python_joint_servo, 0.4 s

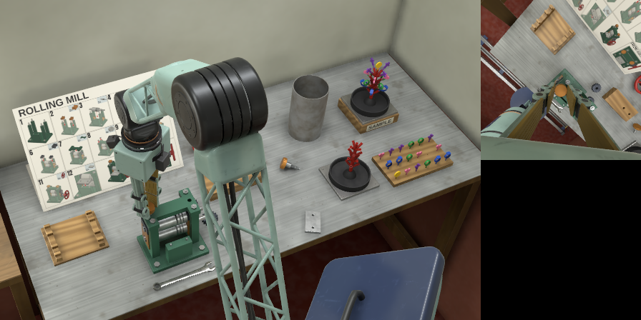R joints 90 18 119 0 43 -36, 34 -600 196, 0 0 -100, -80 -60 0, 32. Torso joints 33. Base. Camera 411 469 1611, -34 -58 -74, -88 47 4
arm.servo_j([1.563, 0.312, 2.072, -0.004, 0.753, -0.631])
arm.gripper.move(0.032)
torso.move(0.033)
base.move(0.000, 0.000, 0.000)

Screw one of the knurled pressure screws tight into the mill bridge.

arm.servo_j([1.563, 0.312, 2.069, -0.004, 0.758, 0.040])
arm.gripper.move(0.024)
